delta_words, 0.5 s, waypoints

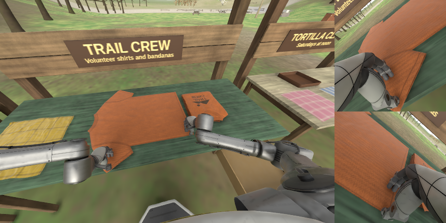R 142 626 447, 0 100 0, -21 0 98, 50, tips 13 18 134, 25 84 135, 6 84 135, -11 85 131. L -315 626 242, 0 100 0, 20 0 -98, 50, tips 13 -18 134, 25 -84 135, 6 -84 135, -11 -84 131. Base. Head -12 45. Camera 1446, 0 71 70, 100 0 0

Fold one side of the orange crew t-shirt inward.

R down 4 tipaway 0 open 1t500500500i500500500m500500500r500499500 L down 4 close 1t500500500i500500500m500500500r500500500 B500500500 E500500
